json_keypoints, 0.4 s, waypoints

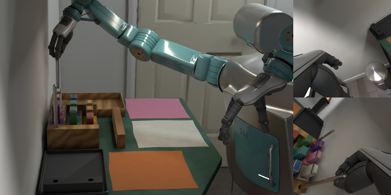R 599 -564 1053, 23 -14 -96, 72 69 7, 2, tips 15 37 124, 22 58 125, 4 51 124. L 418 221 1043, 0 0 -100, -100 0 0, 96, tips 15 12 123, 21 -106 124, 4 -106 125. Base. Camera 1034 893 1416, -45 -83 -32, -88 47 4
{"right": {"points": [571.4, -546.9, 1168.9, 590.9, -571.4, 1052.5, 606.6, -556.4, 1054.0], "thumb": [15.0, 37.5, 123.9], "index": [21.6, 57.6, 125.4], "middle": [3.9, 50.8, 124.1]}, "left": {"points": [417.8, 221.4, 1163.3, 359.8, 221.4, 1043.3, 475.8, 221.3, 1043.3], "thumb": [15.2, 12.0, 123.1], "index": [21.2, -105.7, 124.2], "middle": [4.1, -106.2, 125.3]}, "base": [0.0, 0.0, 0.000]}

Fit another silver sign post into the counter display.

{"right": {"points": [570.5, -546.7, 1166.2, 590.6, -570.6, 1049.9, 605.0, -556.8, 1051.3], "thumb": [18.7, 48.6, 120.0], "index": [20.3, 45.4, 120.6], "middle": [4.0, 50.3, 123.7]}}
